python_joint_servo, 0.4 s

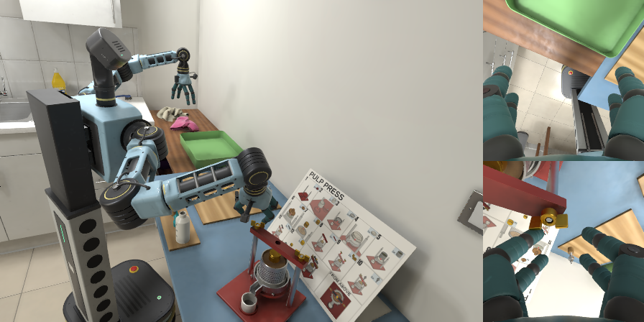R joints 101 140 -77 104 -71 96 37, 186 -592 1028, 42 17 -89, -37 93 0, 42, tips 19 -29 131, 19 28 131, -19 28 131, -19 -27 131. L joints 120 31 -101 68 -68 104 -53, 536 199 1132, 0 0 -100, 0 -100 0, 112, tips 19 66 131, 19 -66 131, -19 -66 131, -19 66 131. Torso joints 658. Base. Camera -354 -947 1508, 70 56 -45, 66 -75 10
right.servo_j([1.764, 2.438, -1.347, 1.819, -1.234, 1.675, 0.638])
right.gripper.move(0.042)
right.move_thumb(0.019, -0.029, 0.131)
right.move_index(0.019, 0.028, 0.131)
right.move_middle(-0.019, 0.028, 0.131)
right.move_ring(-0.019, -0.027, 0.131)
left.servo_j([2.100, 0.549, -1.759, 1.193, -1.185, 1.824, -0.920])
left.gripper.move(0.112)
left.move_thumb(0.019, 0.066, 0.131)
left.move_index(0.019, -0.066, 0.131)
left.move_middle(-0.019, -0.066, 0.131)
left.move_ring(-0.019, 0.066, 0.131)
torso.move(0.658)
base.move(0.000, 0.000, 0.000)

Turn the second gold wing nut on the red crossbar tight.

right.servo_j([1.761, 2.444, -1.343, 1.790, -1.232, 1.687, 0.608])
right.gripper.move(0.040)
right.move_thumb(0.019, -0.028, 0.131)
right.move_middle(-0.019, 0.029, 0.131)
right.move_ring(-0.019, -0.028, 0.131)
left.servo_j([2.100, 0.549, -1.759, 1.195, -1.185, 1.824, -0.919])
